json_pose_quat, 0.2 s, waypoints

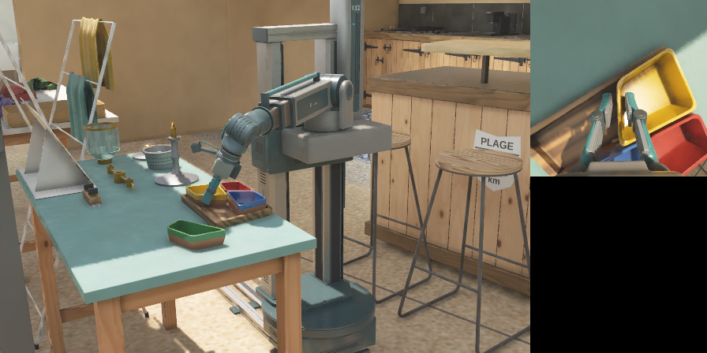R 247 -530 822, -33 -36 -87, -84 54 10, 20. Base. Camera 1823 -1165 1368, -85 44 -28, 47 88 -3
{"arm": {"position": [0.247, -0.530, 0.822], "rotation": [0.241, 0.476, -0.843, 0.078], "gripper": 0.020}, "base": [0.000, 0.000, 0.000]}

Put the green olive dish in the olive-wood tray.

{"arm": {"position": [0.250, -0.527, 0.829]}}
